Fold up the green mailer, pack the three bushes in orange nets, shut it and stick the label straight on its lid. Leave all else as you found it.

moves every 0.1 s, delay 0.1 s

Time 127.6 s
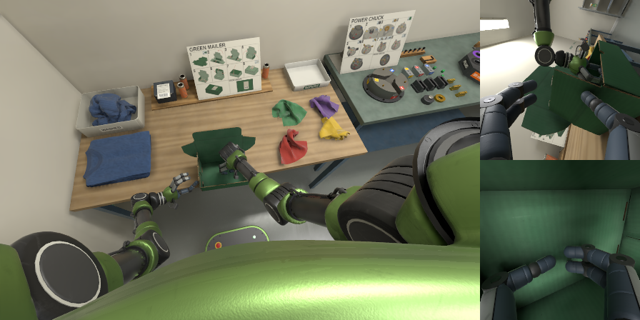C564 R483744349461592496409461486011t500486628i512514630m488514630e534649286 L442714327582476552529596497067t500541644i512458645m488457645e432652250

L500518510495505500500t500504500
L503513514496513510500t500506500
L505510516497519516500t500506500
L506510517497522518500t500506500
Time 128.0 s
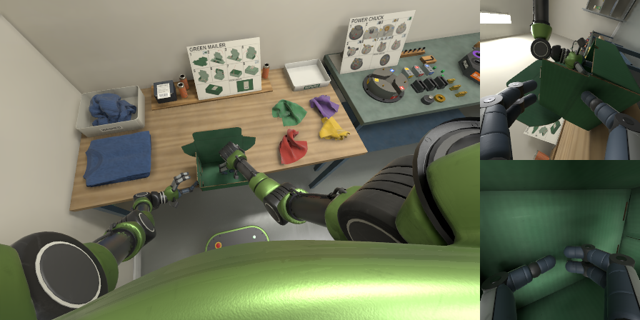C564 R483744349461592496409461486011t500486628i512514630m488514630e534649286 L441721330584477550531594491068t500542644i512458645m488457645e422647264

L507510518497523519500
L507508517498521519500
L508505513502517519500
L508502508505513519500
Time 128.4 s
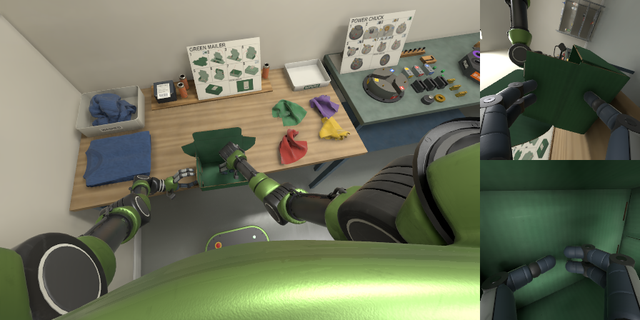C564 R483744349461592496409461486011t500486628i512514630m488514630e534649286 L443723334595494531511598484071t500546644i512458645m488457645e418642275

Rt500477510 L509500505508510519500t500501500
L509499504510510521500t500499500
L511499504508508524500t500497500
L512500504503506528500
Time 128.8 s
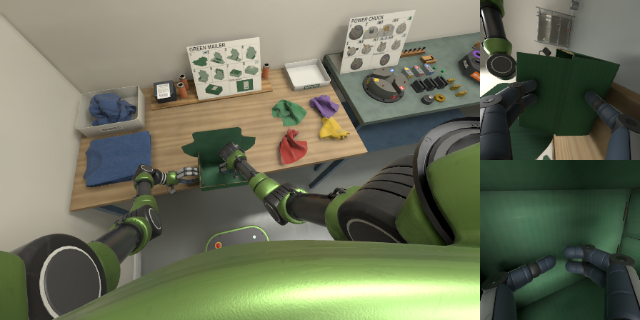C564 R482744349461592496409461486011t500486628i512514630m488514630e533649286 L445724336597514518488599491073t500547644i512457645m488457645e426647268

L514503503498503531500
L515506502496501533500
L515510502495500533500i500500501
L515513502496499532500
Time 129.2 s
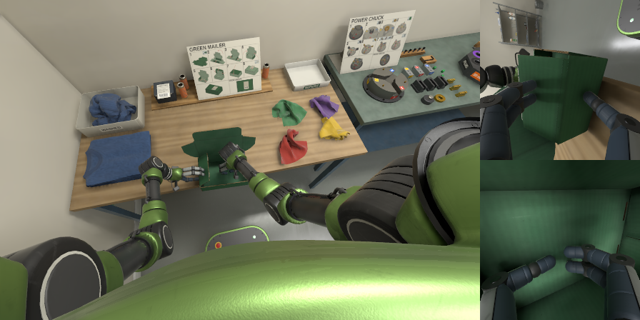C564 R483744349461592496409461486011t500486628i512514630m488514630e534649286 L449726337587548512452587493071t500545644i512457645m488457645e435651257

L514515503496499532500
L513514503496500533500
L510511503496500527500i500501500m500501501
L506507503498500517500
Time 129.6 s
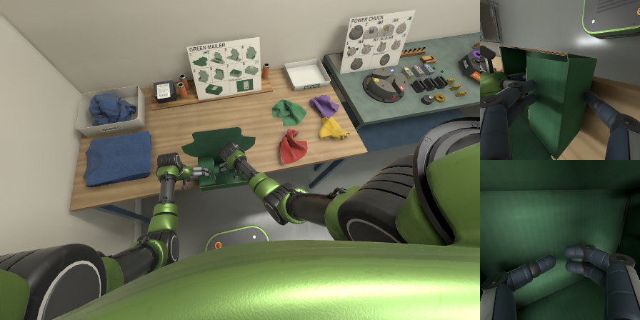C564 R482744349461592496409461486011t500486628i512514630m488514630e533649286 L453731337564576509425565489071t500545644i512456646m488457645e440652253

hold
hold
hold
Rt500478510
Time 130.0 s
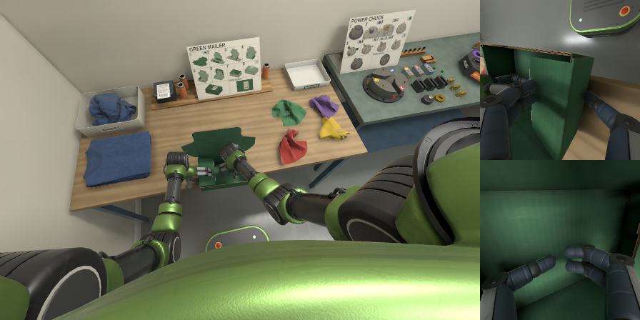C564 R482744349461592496409461486011t500486628i512514630m488514630e533649286 L453732337556583509418556488070t500544644i512457646m488457646e442652252

L501501501499500501500t500495494
L502502501499500502500t500488485m500499500
L503504501t500488486m500499500
L503507501501500503500t500493495m500501500
L503508501502500504500t500502506i500506499m500506499
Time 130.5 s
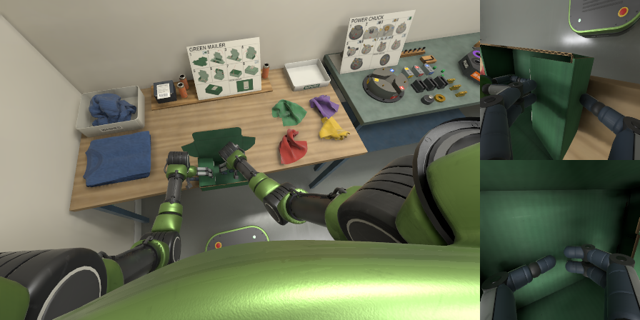C564 R482744349461592496409461486011t500486628i512514630m488514630e533649286 L453733337555583508418555488061t500535633i512457646m488457646e442652253

L503509501502500505500t500503508
L503511501502500506500t500499502i500508495m500508495
L503512501502500507500i500505496m500505496
L503512501502499508500t500495497
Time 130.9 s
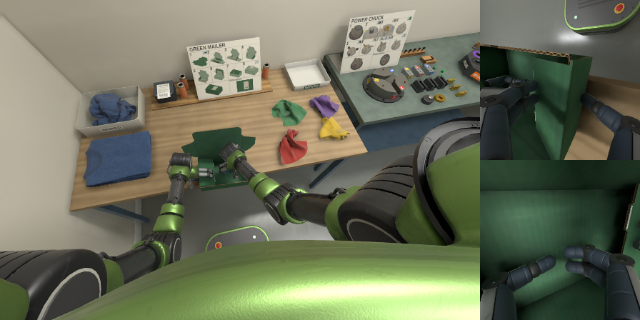C564 R482744349461592496409461486011t500486628i512514630m488514630e533649286 L454735338550586510415551489060t500538638i512461644m488461644e442653252

L503512501501499509500t500497499
L503512500501499509500
L502512501501500510500
L501511501501500511500
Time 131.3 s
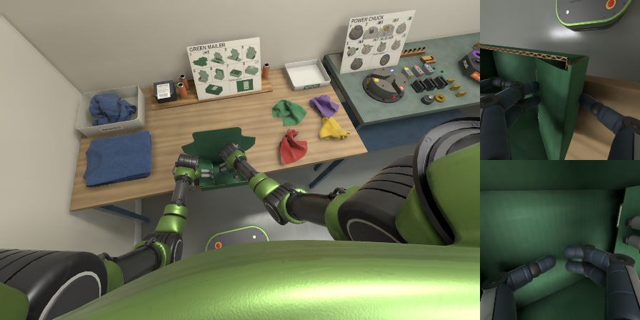C564 R482744349461592496409461486011t500486628i512514630m488514630e533649286 L454738338542590512410543489054t500535635i512463641m488464641e443653252

L501510501501499512500
L500509501502499513500i500502499m500501499
L499508501502499513500
L498507501501499513500
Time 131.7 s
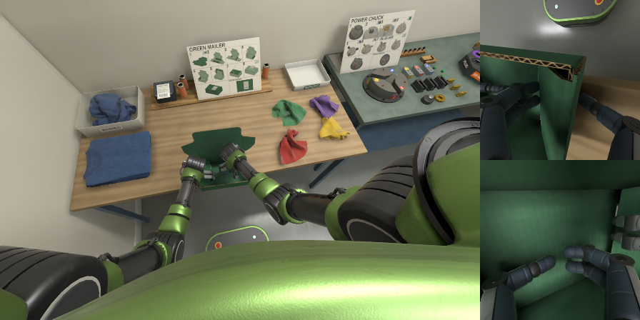C564 R482744349461592496409461486011t500486628i512514630m488514630e533649286 L453741338530594513406531489053t500534635i512463641m488464641e444652252

L498507501500498513500t500500499
L497507501499498512500t500500499
L497506500499498510500
L498504500499499508500t500500499m500501499
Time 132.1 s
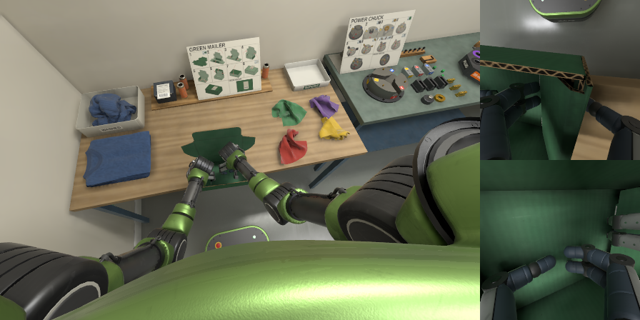C564 R482744349461592496409461486011t500486628i512514630m488514630e533649286 L452743338516598515402518487050t500531634i512464640m488464640e446652254

Lt500500499i500502499
Lt500499499i500503499m500502499
Lt500498499i500504499m500503499
Lt500497499i500505499m500504499
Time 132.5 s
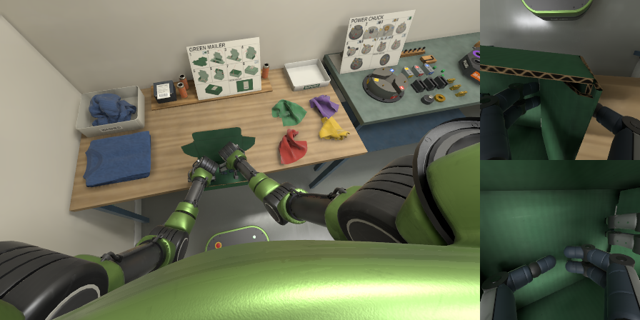C564 R482744349461592496409461486011t500486628i512514630m488514630e533649286 L452743338509599514402511487050t500531633i512463639m488465639e446652256

Lt500497498i500506498m500504498
Lt500497498m500504498
Lt500493494i500510492m500508492
Lt500493494i500510491m500508491
